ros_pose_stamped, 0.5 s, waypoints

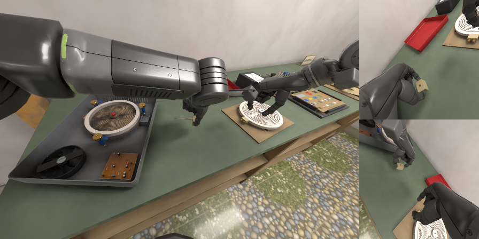R 490 -359 138, 0 0 -100, 79 61 0, 17, tips 15 24 124, 15 70 126, 6 44 74, -10 41 66, -22 39 60. L 530 -158 80, 0 1 -100, -98 21 1, 15, tips 15 -27 124, 16 -68 125, 7 -45 63, -10 -43 56, -22 -42 51. Base. Head -12 28. Camera 237 -22 385, 69 -17 -70, -19 -98 6
right_pose: {position: {x: 0.4902, y: -0.3587, z: 0.1377}, orientation: {x: -0.440, y: -0.898, z: 0.000, w: 0.001}}
right_gripper: {position: 0.0174}
right_thumb: {thumb_x: 0.0150, thumb_y: 0.0243, thumb_z: 0.1244}
right_index: {index_x: 0.0153, index_y: 0.0698, index_z: 0.1257}
right_middle: {middle_x: 0.0060, middle_y: 0.0437, middle_z: 0.0743}
right_ring: {ring_x: -0.0101, ring_y: 0.0406, ring_z: 0.0663}
right_little: {little_x: -0.0216, little_y: 0.0387, little_z: 0.0597}
left_pose: {position: {x: 0.5303, y: -0.1580, z: 0.0795}, orientation: {x: -0.628, y: 0.778, z: 0.004, w: 0.000}}
left_gripper: {position: 0.0150}
left_thumb: {thumb_x: 0.0151, thumb_y: -0.0265, thumb_z: 0.1241}
left_index: {index_x: 0.0158, index_y: -0.0681, index_z: 0.1249}
left_middle: {middle_x: 0.0067, middle_y: -0.0450, middle_z: 0.0627}
left_ring: {ring_x: -0.0102, ring_y: -0.0428, ring_z: 0.0561}
left_little: {little_x: -0.0217, little_y: -0.0415, little_z: 0.0510}
base: {forward: 0.0000, left: 0.0000, turn_left: 0.000}
head: {pan: -0.201, tilt: 0.481}

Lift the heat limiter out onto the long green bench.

right_pose: {position: {x: 0.4901, y: -0.3580, z: 0.1382}, orientation: {x: -0.440, y: -0.898, z: 0.000, w: 0.000}}
right_gripper: {position: 0.0175}
right_thumb: {thumb_x: 0.0149, thumb_y: 0.0246, thumb_z: 0.1244}
right_index: {index_x: 0.0152, index_y: 0.0695, index_z: 0.1256}
right_middle: {middle_x: 0.0057, middle_y: 0.0431, middle_z: 0.0740}
right_ring: {ring_x: -0.0102, ring_y: 0.0409, ring_z: 0.0655}
right_little: {little_x: -0.0214, little_y: 0.0386, little_z: 0.0598}
left_pose: {position: {x: 0.5292, y: -0.1586, z: 0.0219}, orientation: {x: -0.627, y: 0.779, z: 0.002, w: 0.000}}
left_gripper: {position: 0.0003}
left_thumb: {thumb_x: 0.0165, thumb_y: -0.0415, thumb_z: 0.1203}
left_index: {index_x: 0.0174, index_y: -0.0545, index_z: 0.1216}
left_middle: {middle_x: 0.0068, middle_y: -0.0453, middle_z: 0.0623}
left_ring: {ring_x: -0.0102, ring_y: -0.0437, ring_z: 0.0556}
left_little: {little_x: -0.0210, little_y: -0.0406, little_z: 0.0516}
